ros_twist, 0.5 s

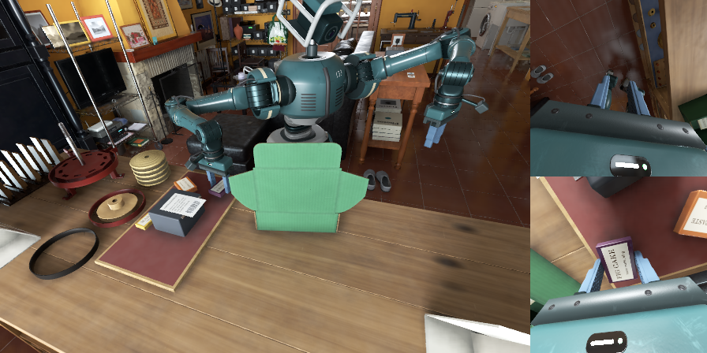R 231 -449 903, 0 0 -100, -79 -62 0, 53. L 440 218 1014, -1 0 -100, 26 -97 0, 32. Base. Camera 956 -518 1450, -77 25 -59, 35 93 -6

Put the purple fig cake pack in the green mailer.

right_twist: {linear: {x: 0.000, y: 0.001, z: 0.137}, angular: {x: -0.02, y: -0.01, z: 0.00}}
right_gripper: {position: 0.051}
left_twist: {linear: {x: 0.000, y: 0.000, z: 0.000}, angular: {x: 0.00, y: 0.00, z: 0.00}}
left_gripper: {position: 0.032}
cmd_vel: {linear: {x: 0.000, y: 0.000}, angular: {z: 0.000}}
